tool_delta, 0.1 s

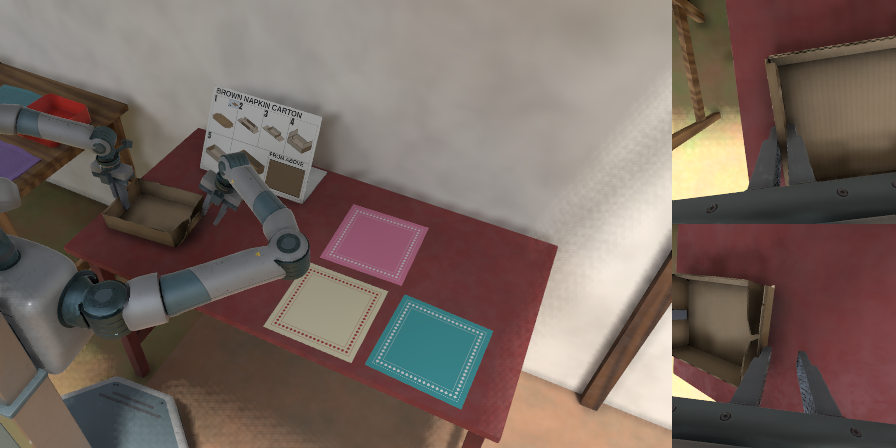R -363 1264 1300, -39 91 15, 85 42 -32, 36. L -678 1332 1423, 1 100 0, 93 -1 -36, 9. Base. Camera 2158, 1 70 71, 100 -2 0

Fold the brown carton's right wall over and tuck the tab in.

R501463498484500500510 L500500501501500500497 B500500500
